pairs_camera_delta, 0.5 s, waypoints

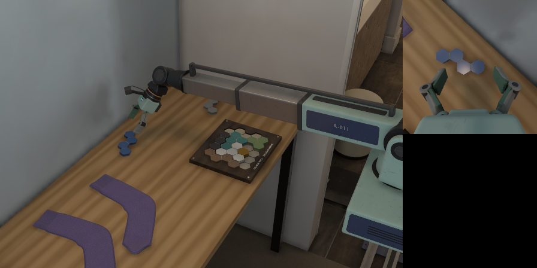R -255 -33 1957, -55 76 34, -30 -56 77, 94. Base. Camera 1194, 0 -81 -59

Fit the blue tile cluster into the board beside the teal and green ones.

position x=-16 y=+39 z=+24 rotation rx=+0.0 ry=+0.4 rz=+0.5
